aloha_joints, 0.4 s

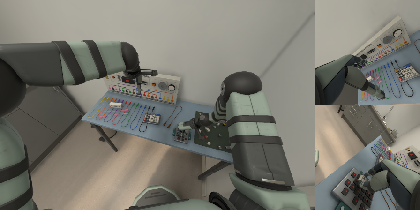R joints 119 10 -20 109 -50 -3 -77, 441 -206 60, 0 1 -100, 40 92 1, 5, tips 13 26 105, 13 51 105, 6 37 57, -9 35 51. L joints 147 -1 43 85 44 -24 -3, 571 26 360, 0 0 -100, -100 0 0, 81, tips 13 10 103, 18 -89 104, 3 -89 105, -11 -90 102. Torso joints 772. Base. Camera 134 -11 685, 67 -9 -73, -13 -99 0
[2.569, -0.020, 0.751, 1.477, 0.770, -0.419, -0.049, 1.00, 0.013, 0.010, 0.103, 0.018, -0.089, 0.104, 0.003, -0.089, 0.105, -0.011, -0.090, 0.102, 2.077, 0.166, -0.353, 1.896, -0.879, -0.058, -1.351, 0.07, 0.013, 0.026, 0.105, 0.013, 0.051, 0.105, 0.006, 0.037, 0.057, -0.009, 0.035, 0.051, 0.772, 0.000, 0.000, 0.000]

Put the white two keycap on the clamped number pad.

[2.569, -0.020, 0.750, 1.476, 0.770, -0.420, -0.050, 1.00, 0.013, 0.010, 0.103, 0.018, -0.089, 0.104, 0.003, -0.089, 0.105, -0.011, -0.090, 0.102, 2.050, 0.174, -0.344, 1.880, -0.874, -0.041, -1.346, 0.00, 0.013, 0.030, 0.104, 0.013, 0.046, 0.104, 0.006, 0.037, 0.058, -0.009, 0.035, 0.051, 0.772, 0.000, 0.000, 0.000]
